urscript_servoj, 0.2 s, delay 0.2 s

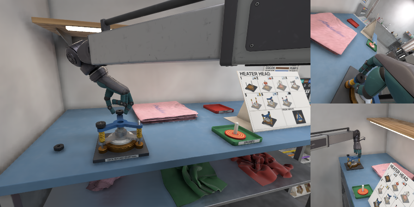R joints -46 87 308 -26 -114 133, 611 455 116, 0 0 -100, -3 -100 0, 33, tips 15 24 122, 23 71 123, 6 71 123, -9 31 78, -18 32 70. Torso joints 715. Base. Camera 68 422 291, 95 -18 -26, -18 -98 2
servoj([-0.7983, 1.5237, 0.308, -0.4587, -1.9845, 2.3163])
rq_move(166)
set_thumb([0.015, 0.024, 0.122])
set_index([0.023, 0.071, 0.123])
set_middle([0.006, 0.071, 0.123])
set_ring([-0.009, 0.031, 0.078])
set_little([-0.018, 0.032, 0.070])
set_torso([0.715])
set_base([0.000, 0.000, 0.0000])

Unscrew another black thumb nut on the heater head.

servoj([-0.7971, 1.5236, 0.309, -0.4581, -1.9897, 2.3120])
rq_move(189)
set_thumb([0.015, 0.029, 0.122])
set_index([0.023, 0.067, 0.123])
set_middle([0.006, 0.065, 0.123])
set_base([0.000, 0.000, -0.0001])
